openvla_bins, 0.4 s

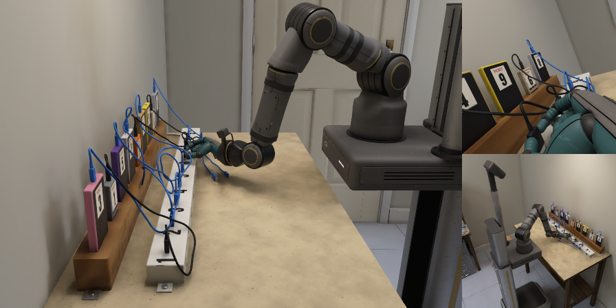R -125 -2 1134, -95 29 7, -7 -44 90, 5, tips 17 27 91, 15 50 92, 6 38 53. Base. Camera 1243, 1 -95 -33

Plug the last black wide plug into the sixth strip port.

127 131 130 132 127 128 0 128 128 128 128 128 128 128 128 128 128 128 128
